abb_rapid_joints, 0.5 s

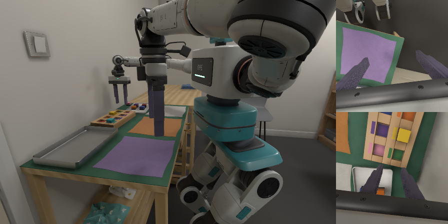R joints 102 65 -99 78 -85 92 -55, 494 -466 94, 0 1 -100, 93 -38 0, 48. L joints 116 48 -93 121 114 -95 74, 350 175 183, 0 0 -100, 0 100 0, 128. Torso joints 266. Base. Camera 403 622 357, -19 -93 -31, -98 20 -1
T_ROB_R: MoveAbsJ [101.5,64.9,-99.0,77.7,-85.2,92.4,-55.1], vmax, fine, tool0;
T_ROB_R: g_MoveTo 48.5;
T_ROB_L: MoveAbsJ [116.0,47.7,-92.8,121.4,113.5,-94.9,74.2], vmax, fine, tool0;
T_ROB_L: g_MoveTo 128.0;
Set_torso [266.3];
Set_base [0.0,0.0,0.0];

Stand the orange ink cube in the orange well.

T_ROB_R: MoveAbsJ [101.5,77.0,-97.9,79.1,-87.9,93.7,-72.1], vmax, fine, tool0;
Set_base [-0.1,0.0,0.0];
